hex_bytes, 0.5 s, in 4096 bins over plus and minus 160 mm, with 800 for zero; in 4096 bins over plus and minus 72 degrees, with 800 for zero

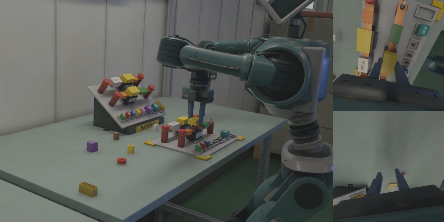R 187 353 1815, 0 100 0, 97 0 -26, 36. L 135 387 1479, 0 100 0, 84 0 -54, 33. Base. Camera 480, 2 24 97, 100 -7 0

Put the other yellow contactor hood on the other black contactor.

800800800800800800ACA7E380E86C7F580A810FFF800800800
